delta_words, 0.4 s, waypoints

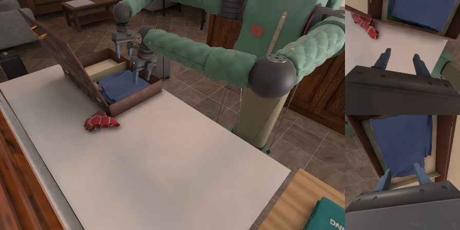R -258 523 1069, -8 99 -12, -72 -14 -68, 60. L -138 531 835, -21 98 5, 71 11 69, 60. Base. Camera 736, 1 67 74, 100 -1 0

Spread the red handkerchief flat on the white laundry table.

R right 33 down 1 near 34 tipright 1 L left 30 down 24 near 78 tipaway 7 cw 1 tipleft 4 B500500500
